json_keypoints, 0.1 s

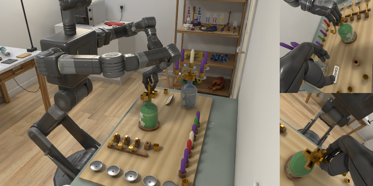R 448 13 992, 0 1 -100, -100 -5 0, 9, tips 16 32 125, 21 57 126, 4 55 125, -13 54 122, -27 52 109. L 380 258 1056, 0 0 -100, -64 76 0, 47, tips 14 -16 124, 24 -78 125, 6 -77 125, -10 -40 66, -21 -39 60. Base. Camera 805 -1046 1571, -32 82 -48, 93 36 -2
{"right": {"points": [448.2, 12.5, 1112.3, 462.5, 14.1, 992.3, 433.9, 12.8, 992.3], "thumb": [15.6, 32.3, 124.6], "index": [21.0, 57.3, 126.5], "middle": [3.8, 54.7, 125.4], "ring": [-12.8, 53.9, 122.0], "little": [-27.2, 51.7, 109.3]}, "left": {"points": [380.3, 258.4, 1175.8, 358.7, 283.8, 1055.8, 401.6, 232.8, 1055.8], "thumb": [14.4, -15.8, 124.1], "index": [23.7, -77.5, 125.5], "middle": [6.4, -77.3, 125.4], "ring": [-9.8, -40.0, 66.1], "little": [-21.1, -38.9, 59.7]}, "base": [0.0, 0.0, 0.000]}

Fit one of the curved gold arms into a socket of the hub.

{"right": {"points": [447.9, 12.5, 1117.4, 463.7, 14.2, 997.4, 432.1, 12.8, 997.4], "thumb": [15.5, 31.4, 124.6], "index": [21.0, 59.8, 126.4], "middle": [3.8, 57.7, 125.4], "ring": [-12.8, 56.4, 122.0], "little": [-27.1, 54.7, 109.3]}, "left": {"points": [380.2, 258.4, 1175.9, 358.8, 283.7, 1055.9, 401.5, 232.9, 1055.9], "thumb": [14.5, -15.9, 124.1], "index": [24.0, -78.0, 125.4], "middle": [5.9, -77.8, 125.4], "ring": [-10.0, -40.7, 65.6], "little": [-20.9, -38.9, 59.7]}}
